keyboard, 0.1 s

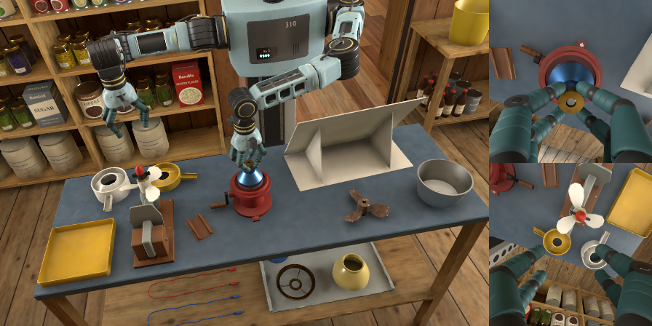R -374 626 847, 0 100 0, -86 0 -51, 60, tips 18 -38 131, 19 38 131, -19 40 131, -19 -40 131. L -48 778 825, 0 100 1, 84 -1 54, 12, tips 19 14 131, 19 -14 131, -19 -14 130, -19 15 130. Base. Camera 1783, -5 68 73, 100 8 0

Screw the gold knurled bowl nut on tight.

L> r1 q2 z17
